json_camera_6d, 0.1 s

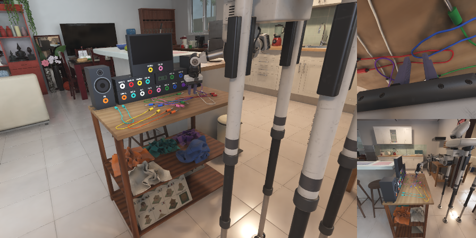R 89 -177 1329, -5 79 62, -94 17 -29, 26. Base. Camera 1209, -5 -92 -39
{"arm": {"position": [0.089, -0.177, 1.329], "rotation": [0.337, 0.593, -0.731, -0.940, 0.173, -0.293], "gripper": 0.026}, "base": [0.000, 0.000, 0.000]}

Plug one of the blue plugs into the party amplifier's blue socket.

{"arm": {"position": [0.069, -0.189, 1.313], "rotation": [0.442, 0.584, -0.680, -0.892, 0.212, -0.399], "gripper": 0.026}, "base": [0.000, 0.000, 0.000]}
